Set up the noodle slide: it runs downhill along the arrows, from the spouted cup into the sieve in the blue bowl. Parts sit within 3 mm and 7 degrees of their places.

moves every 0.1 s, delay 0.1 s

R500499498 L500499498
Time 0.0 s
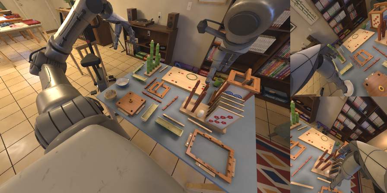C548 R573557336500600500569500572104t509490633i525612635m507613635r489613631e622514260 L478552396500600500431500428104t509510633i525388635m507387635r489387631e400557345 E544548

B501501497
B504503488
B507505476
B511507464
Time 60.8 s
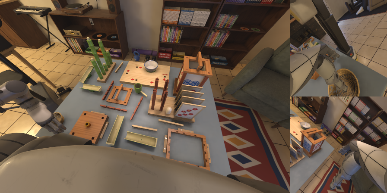C555 R635545315500600500503500600104t509490633i525612635m506613635r489613631e661539218 L377637296495600494419500559102t509510633i525392636m506392636r489391632e355564235 E512555

hold
hold
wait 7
L500495499
L500490499
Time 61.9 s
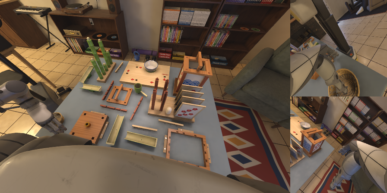C555 R635545315500600500503500600104t509490633i525612635m506613635r489613631e661539218 L377637296495600494419500559104t508512632i525386634m506385635r489385630e355564235 E512555

L500483499
L500478500
L499482501500495500500
L498489502500490500500
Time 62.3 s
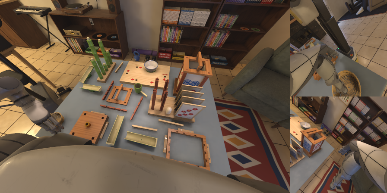C555 R635545315500600500503500600104t509490633i525612635m506613635r489613631e661539218 L377630296496600494419500559104t508512632i525386634m506385635r489385630e355562234 E512555

L497495502500488500500
L497499502500488500500
L497500502500488500500
L497499502500487500500
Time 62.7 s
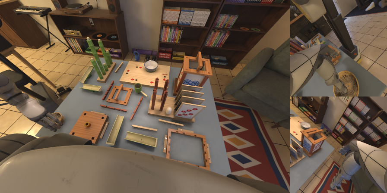C555 R635545315500600500503500600104t509490633i525612635m506613635r489613631e661539218 L376627297496600493411500545104t508512632i525386634m506385635r489384630e355562231 E512555

L497499502500487500500e501500493
L498500502501488500500
L497500502500488500500
L497499502500487499500
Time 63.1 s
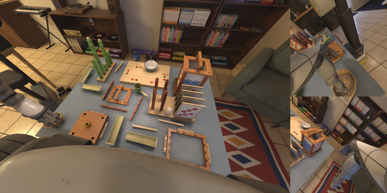C555 R635545315500600500503500600104t509490633i525612635m506613635r489613631e661539218 L375627298498600492404500527104t508512632i525386634m506385635r489384630e356563228 E512555

L497499502500488500500
L498499502500488500500
L498499502501487500500
L497500502501487500500
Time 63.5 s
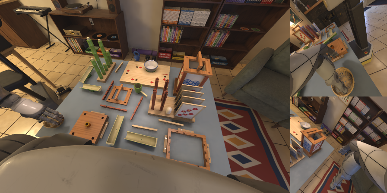C555 R635545315500600500503500600104t509490633i525612635m506613635r489613631e661539218 L374627299500600492400501508104t508512632i525386634m506385635r489384630e357564225 E512555

L497500502500488500500
L497500502500488500500
L497499502500488500500e505510489
L497499501500487500500e507517490
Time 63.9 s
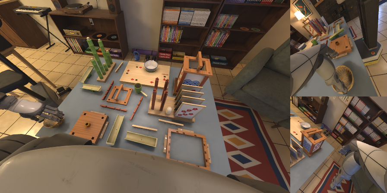C555 R635545316500600500503500600104t509490633i525612635m506613635r489613631e661539218 L373627301502600492401501489104t508512632i525386634m506385635r489384630e358566221 E512555

L498499501501487500500
L497500502501488500500
L497499502500488500500
L498499502500488500500
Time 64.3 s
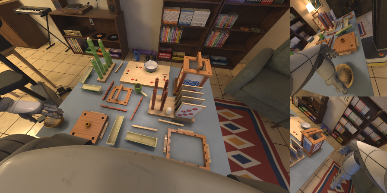C555 R635546316500600500503500600104t509490633i525612635m506613635r489613631e661539219 L371627302503600493405501470104t508512632i525386634m506385635r489384630e360571217 E512555

L498500502501488500500
L497500502501487499500
L497499502500487499500
L497499502500488500500e506511492
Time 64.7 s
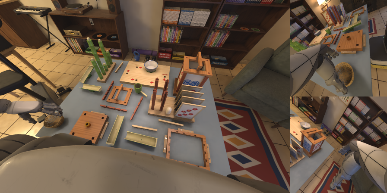C555 R635546316500600500503500600104t509490633i525612635m506613635r489613631e661539218 L370627303505600494412502452104t508512632i525386634m506385635r489384630e362573213 E512555

L498499501501490500500e508516492
L498499501501491500500e508516494
hold
hold
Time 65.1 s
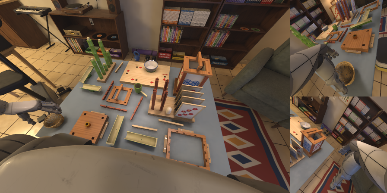C555 R635545316500600500503500600104t509490633i525612635m506613635r489613631e661539218 L369627305506600495421502438104t508512632i525386634m506385635r489384630e365578210 E512555

L500500499500500500500
hold
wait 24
L501507499
L501515499500499500500
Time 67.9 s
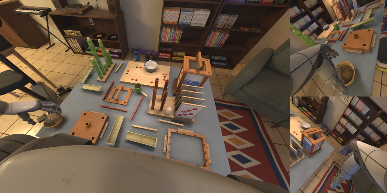C555 R635545316500600500503500600104t509490633i525612635m506613635r489613631e661539218 L369627305506600495422502438104t508512632i525386634m506385635r489384630e365579210 E512555

L500518499
L500517499
L500514499
L500509499
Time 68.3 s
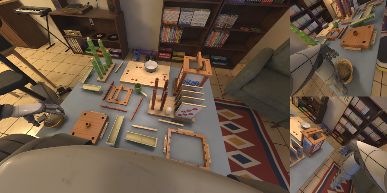C555 R635545316500600500503500600104t509490633i525612635m506613635r489613631e661539218 L369635304507600495422502437104t508512632i525386634m506385635r489384630e366582210 E512555

L501504499
hold
hold
hold
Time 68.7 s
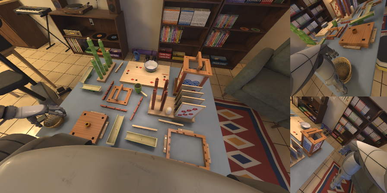C555 R635545316500600500503500600104t509490633i525612635m506613635r489613631e661539219 L369637304507600495422502437104t508512632i525386634m506385635r489384630e367583210 E512555

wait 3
Lt501493502i500503501m500502501r500502501
Lt502490502i500506501m500506501r500506501
Li500509501m500509501r500509501
Lt501494500i500510500m500511500r500511500
Lt501496500i500504500m500510500r500510500
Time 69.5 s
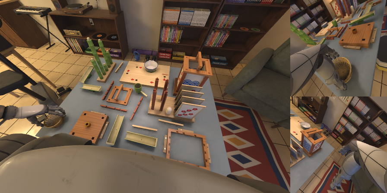C555 R635545316500600500503500600104t509490633i525612635m506613635r489613631e661539218 L369637304506600495422502437095t510503634i525393636m506391636r489390631e367583210 E512555

Lt500501500i500499500m500504500r500504500
Lt500496501i500501500m500499500r500504500
Lt500490502i500505501m500499500
Lt501485501i500508501m500502500
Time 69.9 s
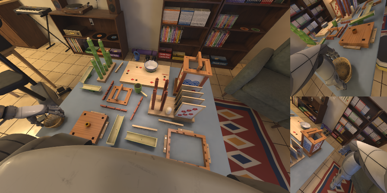C555 R635545316500600500503500600104t509490633i525612635m506613635r489613631e661539218 L369637304506600495422502437091t510504633i525396636m506397636r489399631e367583210 E512555

Lt500487501m500504500
Lt500489501r500502500
Lt500489501r500503500
Lt500489501
Lt500489501i499506501
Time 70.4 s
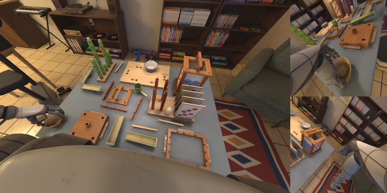C555 R635545316500600500503500600104t509490633i525612635m506613635r489613631e661539218 L369637304506600495422502437088t510501634i525397636m506396635r489400631e367583210 E512555

Lt500489501
Lt500489501
L500492499t500489501
L500484499t500489501
L500477499t500489501
L501473500t500489501
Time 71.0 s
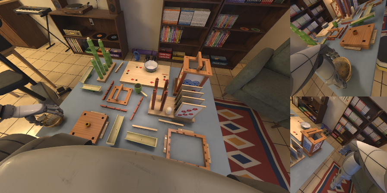C555 R635545316500600500503500600104t509490633i525612635m506613635r489613631e662539218 L369634304506600495422502437088t510501634i525397636m506396635r488400631e367582210 E512555

L511472508t500489501
L522474517t500489501
L532483526t499489501
L539492531500500500500t499489501
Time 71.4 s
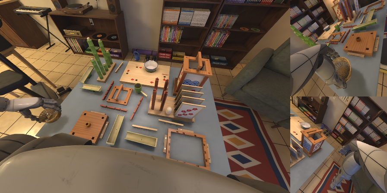C555 R635545316500600500503500600104t509490633i525612635m506613635r489613631e662539219 L373624307506600495422502437088t510501634i525397636m506396635r488400631e364577213 E512555

L541496532t499489501
L541497532t499489501
L542498532t499489501
L542497532t499489501
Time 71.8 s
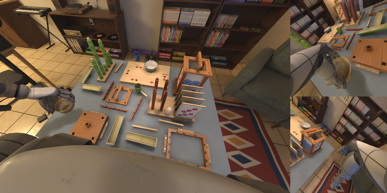C555 R635545316500600500503500600104t509490633i525612635m506613635r489613631e661539218 L391620322506600494422501437088t510501634i525397636m506396635r488400631e360577226 E512555

L542497533t499489501
L542497533t499489501
L541497533t499489501
L542497532t499489500
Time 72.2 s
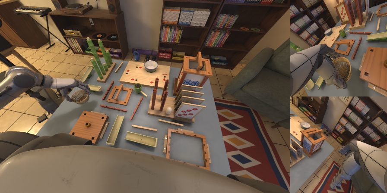C555 R635545315500600500503500600104t509490633i525612635m506613635r489613631e661539218 L409619337506600494422501437088t510501634i525398636m506396635r488400631e357576244 E512555

L542496532t499489500
L542496533t499489501
L541497533t499489501
L542497533t499489501r501503500
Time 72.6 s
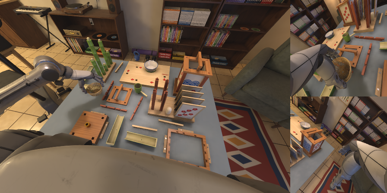C555 R635545315500600500503500600104t509490633i525612635m506613635r489613631e661539218 L427618352506600494422501437088t510501634i525398636m506396635r488400631e358576266 E512555

L542497533t499489501i499506500
L542496533t499489501
L542496533t499489501e531523547
L542497533t499488501i499505501
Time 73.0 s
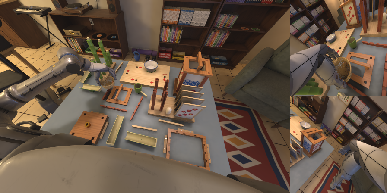C555 R635545315500600500503500600104t509490633i525612635m506613635r489613631e661539218 L445617366506600494422501437088t510501634i525398635m506396635r489400631e367582288 E512555

L542497533t499488501
L542497533t499488501
L542497533t499488501
L542497532t499489501
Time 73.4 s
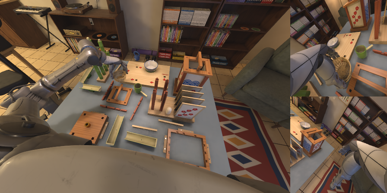C555 R635545315500600500503500600104t509490633i525612635m506613635r489613631e661539218 L463616381506600494422501437088t510501634i525398636m506396635r489400631e381589307 E512555

L542497532t499489501
L542497532t499489501
L542497533t499488501
L542497533t499488501
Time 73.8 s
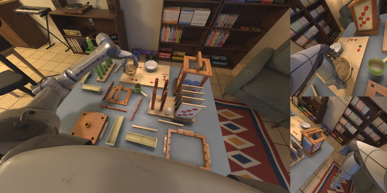C555 R635545315500600500503500600104t509490633i525612635m506613635r489613631e661540218 L481615395506600494422501437088t510501634i525398636m506396635r489400631e399590323 E512555

L542497532t499488501
L542497532t499489501
L542499533t499489501
L541502532t499489501
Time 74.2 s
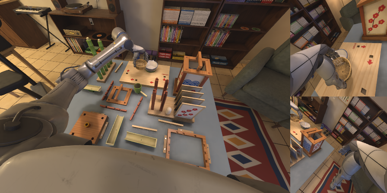C555 R635545315500600500503500600104t509490633i525612635m506613635r489613631e661540218 L499613410506600494422501437088t510501634i525398636m506396635r489400631e419587336 E512555

L538506530t499488501
L533511526t499488501
L521517516t498489501m501503500
L508519505t498489501
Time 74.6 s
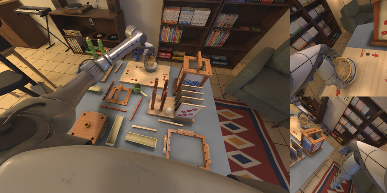C555 R635546315500600500503500600104t509490633i525612635m506613635r489613631e661540217 L514615422506600494422501437088t510501634i525398636m506396635r489400631e440582343 E512555

L500513500t498489501
Lt498488501
Lt498488501m500503500
Lt498488501
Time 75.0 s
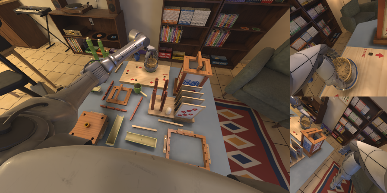C555 R634545315500600500503500600104t509490633i525612635m506613635r489613631e661540217 L518622425506600495422502437088t510501634i525398636m507396635r489400631e443583343 E512555

L500500499t498489501
L499503499t498489501
L499506499t499489500
L499507499499500500500t499488500
